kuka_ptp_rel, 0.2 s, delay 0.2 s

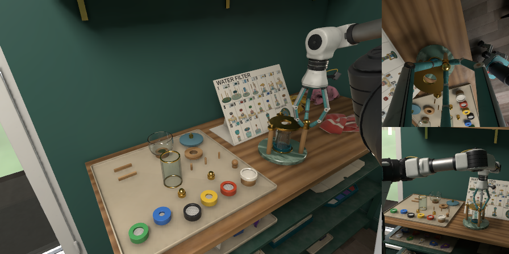R joints 72 138 -93 95 -77 73 46, 38 -708 152, 0 0 -100, 3 100 0, 21, tips 0 -16 198, 15 8 199, -14 10 199. Torso joints 389. Base. Camera 197 157 575, 28 -84 -47, -95 -29 -6

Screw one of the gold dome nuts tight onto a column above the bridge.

PTP_REL {A1 -0.38, A2 0.01, A3 0.03, A4 0.02, A5 0.26, A6 -0.21, A7 5.34}
GRIP(5.4)
SET_thumb({thumb_x 0.0, thumb_y 1.5, thumb_z -0.5})
SET_index({index_x -1.3, index_y -0.4, index_z -1.0})
SET_middle({middle_x 1.1, middle_y -0.9, middle_z -1.0})
